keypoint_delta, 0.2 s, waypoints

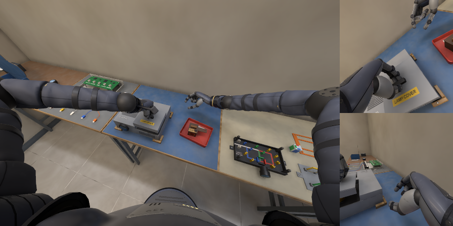R 112 497 484, -71 70 -1, -37 -36 86, 16, tips 15 25 125, 15 69 126, 7 43 74, -10 40 66, -21 39 60. L -110 486 385, 0 100 0, -32 0 -95, 7, tips 15 -36 124, 24 -57 125, 7 -57 125, -10 -43 56, -22 -42 51. Base. Head 4 50. Camera 632, 0 77 64, 100 0 0

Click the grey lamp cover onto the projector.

R500500500502501496498498503t500500500i500500500m500500500r500500500l500500500 L499510502505499502500499490t502480492i498509496m499509496r500500500l501500500 B500500500
